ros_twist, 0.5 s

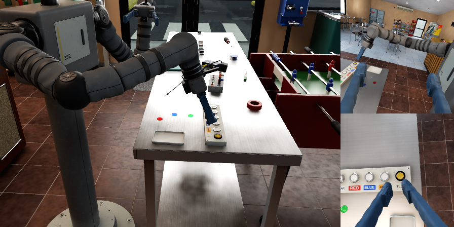R 675 -76 91, 34 15 -93, 40 -92 0, 20. L 265 265 319, 33 -93 -13, -94 -34 6, 124. Camera 851 -909 547, -32 83 -47, 93 36 0

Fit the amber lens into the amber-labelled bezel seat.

right_twist: {linear: {x: 0.045, y: 0.009, z: -0.058}, angular: {x: -0.04, y: 0.06, z: 0.05}}
right_gripper: {position: 0.020}
left_twist: {linear: {x: 0.000, y: 0.000, z: 0.000}, angular: {x: 0.00, y: 0.00, z: 0.00}}
left_gripper: {position: 0.124}
